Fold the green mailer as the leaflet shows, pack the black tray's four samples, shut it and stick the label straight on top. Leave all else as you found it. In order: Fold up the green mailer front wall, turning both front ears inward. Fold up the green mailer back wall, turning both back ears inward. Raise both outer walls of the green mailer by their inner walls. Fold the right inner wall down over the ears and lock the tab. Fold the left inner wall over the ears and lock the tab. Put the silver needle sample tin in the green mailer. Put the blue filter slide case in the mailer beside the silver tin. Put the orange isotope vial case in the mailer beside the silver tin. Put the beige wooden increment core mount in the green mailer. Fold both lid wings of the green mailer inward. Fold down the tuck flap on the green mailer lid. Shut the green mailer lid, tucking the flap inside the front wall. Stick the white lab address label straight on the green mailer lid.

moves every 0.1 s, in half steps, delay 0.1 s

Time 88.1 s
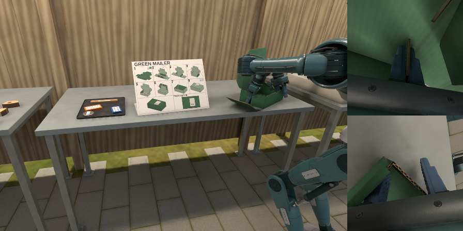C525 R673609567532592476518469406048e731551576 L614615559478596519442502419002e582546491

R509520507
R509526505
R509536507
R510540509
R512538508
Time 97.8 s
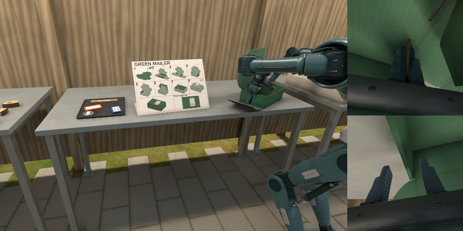C525 R661593594471590531427500431044e752546577 L614615559477596518442501419002e582546491

R501554497486500482500
R500560496483500481500
R500558496484500483495
R501554497487500486500
R500550500491500489497
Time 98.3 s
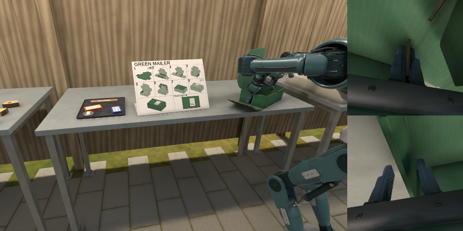C525 R661606593484597519427501432037e745551577 L614615559477596518442501419002e582546491

R499544503492500491500
R498540501492500492500
R498526501494500496500
hold
hold
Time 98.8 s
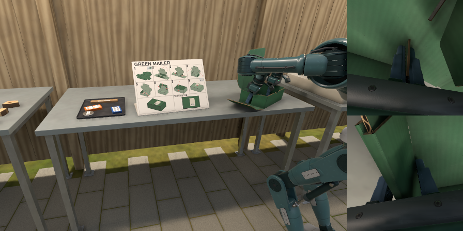C525 R661615593490599512427501431034e741554576 L614615559477596518442501419002e582546491

R499504503500500500466
R499504503
hold
hold
hold
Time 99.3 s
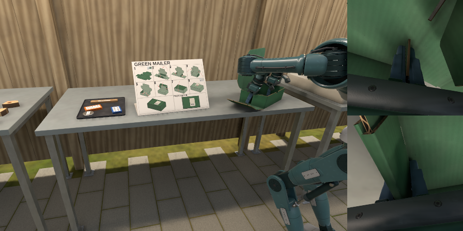C525 R661615593490599512427501431009e741554576 L614615559477596518442501419002e582546491

hold
hold
hold
R495498504512500508506
R494496507521500517500
R493492509528500525500e543498499
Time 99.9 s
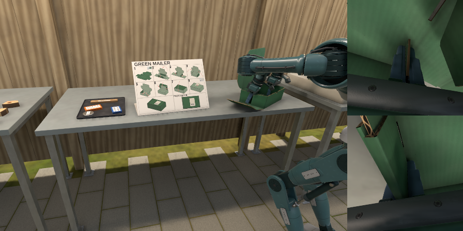C525 R661615593484597518428501431009e744554576 L614615559477596518442501419002e582546491

R491490510528500525506
R492492508523500518500
hold
hold
R497502503
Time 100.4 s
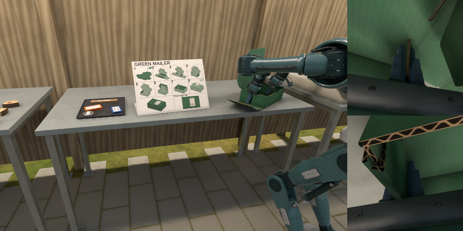C525 R660613594473592529428501431009e750554576 L614615559477596518442501419002e582546491

R497504503
R497512503
R499524503
R499534503
R499544503
R501552502
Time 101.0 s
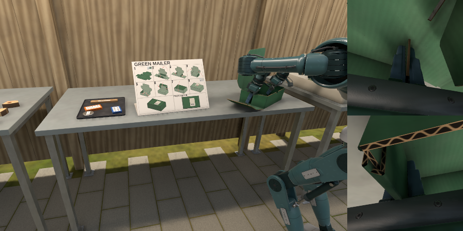C525 R660613594472591530428501431009e750555575 L614615559477596518442501419002e582546491

R501556502
hold
hold
hold
hold
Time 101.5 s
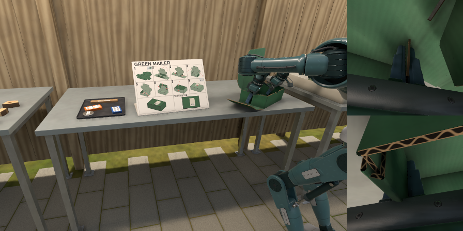C525 R660614594472591530427501431009e750555575 L614615559477596518442501419002e582546491

hold
hold
hold
R500558500
R500562500
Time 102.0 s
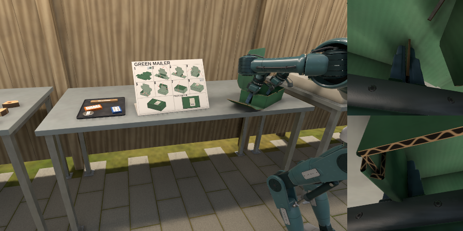C525 R660614594472591530427501431009e750555575 L614615559477596518442501419002e582546491

hold
hold
hold
R496506506499500498500
hold
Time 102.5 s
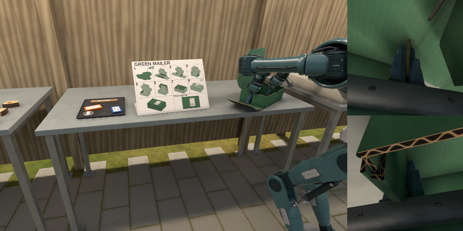C525 R660614594473592528428500431009e750555575 L614615559477596518442501419003e582546491

R494508507
hold
hold
R499504503500500500500
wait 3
R499502503
hold
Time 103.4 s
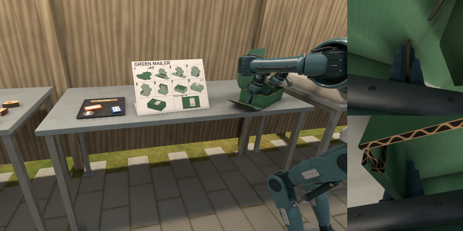C525 R660613594473592528428500431009e749555575 L614615559477596518442501419002e582546491

R499502503500500500500
hold
R499504503500500500517
R499524503503500501500
R502554499505502502500
R503564497
hold
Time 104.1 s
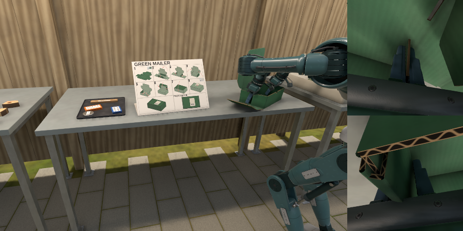C525 R660614595472591530428500431026e750556575 L614615559477596518442501419002e582546491

R504562494
R502560495
hold
R499560494
hold
hold
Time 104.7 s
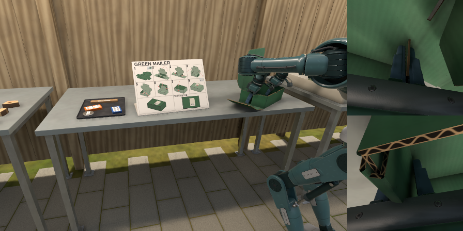C525 R660614594473592527428500431026e749556575 L614615559477596518442501419002e582546491

hold
hold
R500562496
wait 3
R501562497513502499500
R504560500515502495494
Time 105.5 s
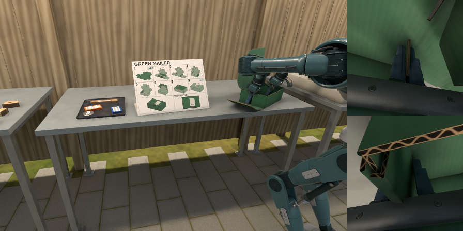C525 R660614594474592528428500430026e749556575 L614615559477596518442501419002e582546491

R504560500515502495500
R507560501515502495500
R508560503517504493500
R511560504518504492500
R511560504518504490500
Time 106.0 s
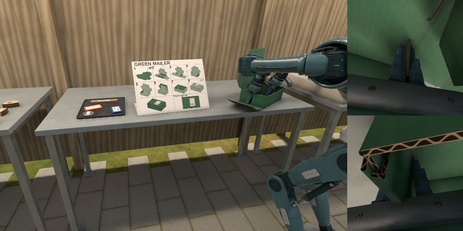C525 R660614595476592531430505429023e748556575 L614615559477596518442501419002e582546491

R511562506519506489507
hold
R511562504
hold
hold
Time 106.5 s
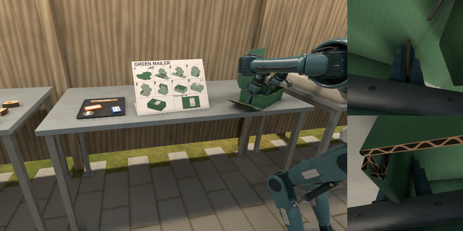C525 R661614595479592534430510429022e747555576 L614615559477596518442501419002e582546491

hold
hold
R508564503
R510566502
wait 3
R510558502513508494500
R511550504515508494500
R511546506518506490500
R514546507518506490500
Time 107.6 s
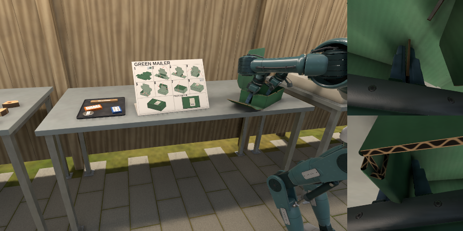C525 R661614595481592536431513429023e746555576 L614615559477596518442501419002e582546491

R511546506517506493500
hold
R511552506
R513556505
R513560505
R513564505
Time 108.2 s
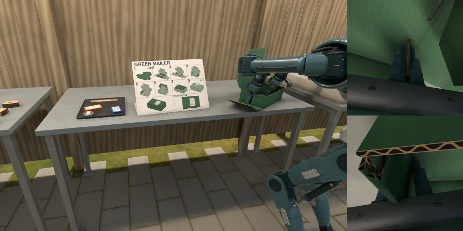C525 R661614595482591537431515429023e746555576 L614615559477596518442501419002e582546491

hold
hold
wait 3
L496522495
R513560505 L495510498496498500516
L496508500
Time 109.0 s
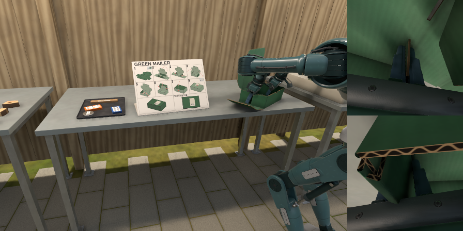C525 R661614595483591538431516429023e745556576 L614615558477596518441501419002e582546491

hold
hold
hold
hold
L496506500497498499500
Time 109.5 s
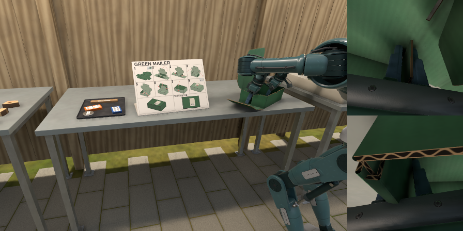C525 R661614595483591538431516429023e745556576 L614615558477596517442501419018e582546491

hold
L496502502
L503472497
L512438493498500501503
L518422492
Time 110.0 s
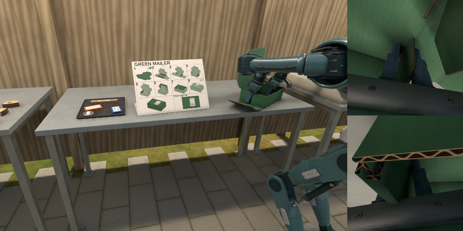C525 R661614595483591538431516429023e745556576 L615608557477596517443500418021e581543490

L519422489497500499505e496460500
Re496516495 L518436477497496493500e492462491
L518452462494490487510
L518470442492484482500
L518486436490482478500
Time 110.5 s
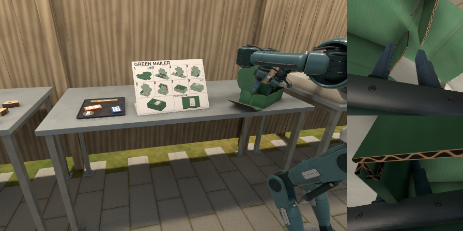C525 R661614595483591538431516429023e745554576 L621591546485598512448503414036e577535486

L510498458491486484500
L503504488
hold
hold
hold
hold
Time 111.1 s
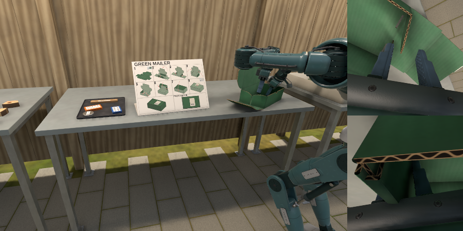C525 R661614595483591538431516430023e745554576 L622591540491599508454503411036e575536482

L499506507
L498508510
hold
hold
hold
R503536503504506505509 L495530509499500498497
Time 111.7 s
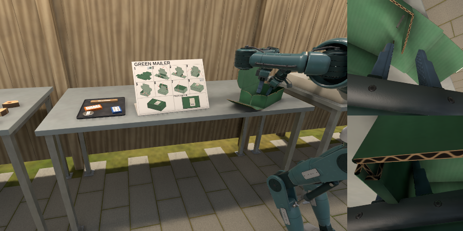C525 R661614595483591538431516430023e745554576 L622591541491599508454503411036e576536482

R495516498498506512500 L493558509499500498493
R492508497494504516500 L492562508497500499500
R492504497489504520500 L494552507497500499497
R496504500496502515500 L495546504
L497538503
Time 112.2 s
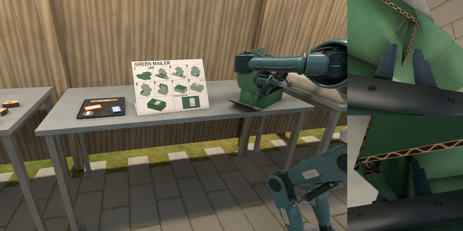C525 R660614594474592530428502431022e749556575 L620604543492599506454502411026e576544483

L498522501e500502500
R501510502501500502500
hold
R501510502501500502478 L498502501500500500474
hold
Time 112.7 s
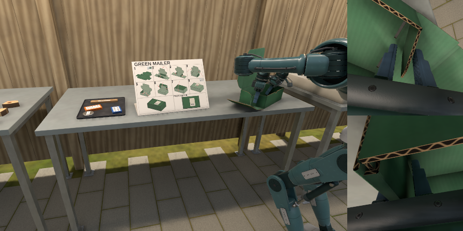C525 R659613594473591531428502431022e750556575 L620608543492599506454502411026e576544483

hold
R500512500500500500500 L501502502
hold
hold
hold
hold
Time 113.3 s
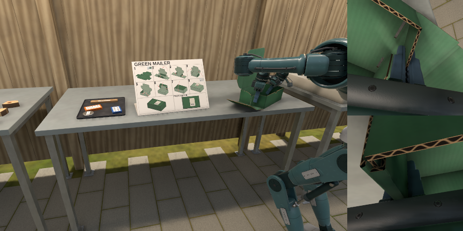C525 R659613595472591530428501431009e750556575 L620608543492599507454502411002e576544482

R502522499 L506502508498516501500
R502530499 L510502518497534499500
R502532499 L515504520496546500500
L518504521496552500500
L520504520495554498500
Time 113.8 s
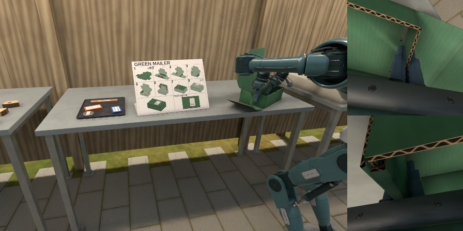C525 R659613595472591530428501431009e750556575 L623608547494600507428500431002e578544486

L521504519493554499500
L524504516494554501500e514492522
L523504512496554500500
L524504509496554502500
L525504507494554502500
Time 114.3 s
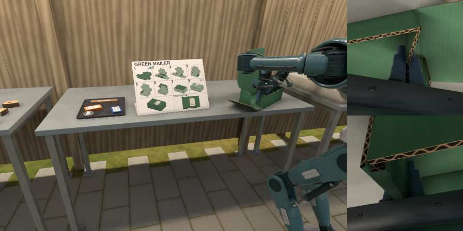C525 R659613595472591530428501431009e750556575 L629608550497600507403499476002e581543490

L526504504494554502500
L525504502494554502500
L524504500494554502500
L522504499495550504500e511492515
L513504499497530503500e511488515
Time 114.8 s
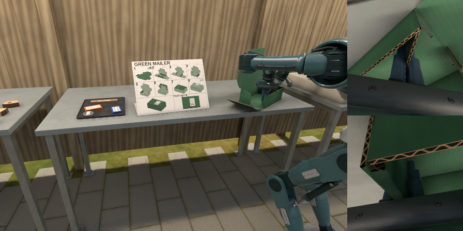C525 R659613595472591530428501431009e750556575 L636609550500600507404498527002e584542493

L503504501497510503500e506492508
hold
hold
hold
L495504504497494503500
L484504503496468502500
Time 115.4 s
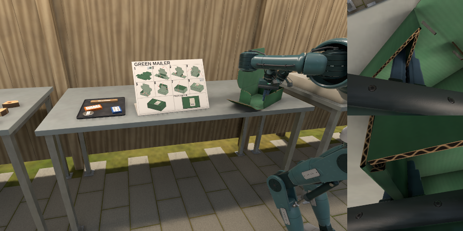C525 R659613595472591530428501431009e750556575 L636609550500600507405497531002e584542494

L471502499498440501500
L465502495498430501500
L465502494498428501500
L465502494497428499500
L466502493499430498500
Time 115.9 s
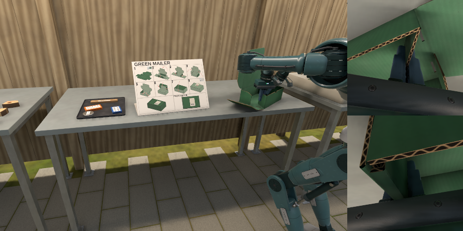C525 R659613594472591530428501430009e750556575 L629608550497600507403499475002e581543490

L479502496498458501500e495496493
L492502501498486501500
hold
hold
L494502501497488499500
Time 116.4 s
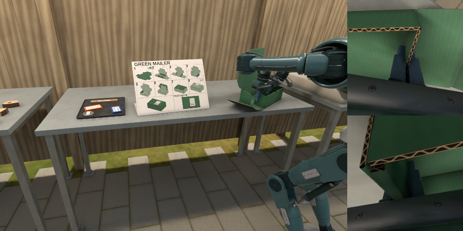C525 R659613594472591530428501430009e750556575 L625608548496600506413500451002e580543488

L492504497497476497524
L495504498497482499500
hold
L498502501
hold
